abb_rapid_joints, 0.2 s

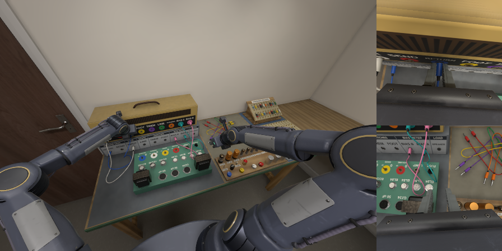R joints 56 3 44 123 -19 18 -11, 456 -288 205, 59 9 -80, 15 -99 0, 28. L joints 23 58 58 77 -90 60 49, 686 170 169, 56 1 -83, 2 -100 0, 13. Torso joints 524. Base. Head -16 41. Camera 53 -23 726, 72 -21 -66, -28 -96 0
T_ROB_R: MoveAbsJ [55.5,3.0,44.5,122.9,-18.6,17.6,-11.1], vmax, fine, tool0;
T_ROB_R: g_MoveTo 27.7;
T_ROB_L: MoveAbsJ [23.2,57.8,57.9,76.5,-90.2,60.0,49.3], vmax, fine, tool0;
T_ROB_L: g_MoveTo 12.6;
Set_torso [523.6];
Set_base [0.0,0.0,0.0];
Set_head [-16.2,41.0];

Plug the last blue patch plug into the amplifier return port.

T_ROB_R: MoveAbsJ [55.5,3.0,44.5,122.9,-18.6,17.5,-11.1], vmax, fine, tool0;
T_ROB_L: MoveAbsJ [23.3,57.7,57.8,76.8,-91.1,59.1,49.9], vmax, fine, tool0;
T_ROB_L: g_MoveTo 27.6;
Set_base [-0.2,0.0,0.0];
Set_head [-16.0,41.0];
